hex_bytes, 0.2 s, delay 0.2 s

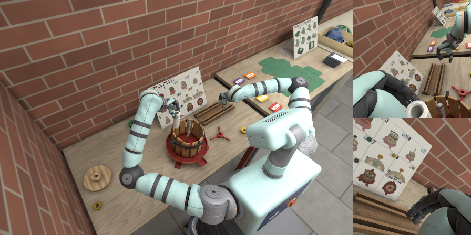R 299 849 829, 0 100 0, -13 0 99, 40, tips 13 13 104, 17 66 106, 4 65 105. L 20 682 602, 43 90 -8, -19 0 -98, 25, tips 13 -20 104, 18 -57 105, 4 -57 105. Base. Camera 1092, 2 76 65, 100 -3 0

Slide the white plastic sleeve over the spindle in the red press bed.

8057FD7FE80080080081F8008008008008008008008008007FC8057FF800800800DEC8008008008008008008008008008098D374D
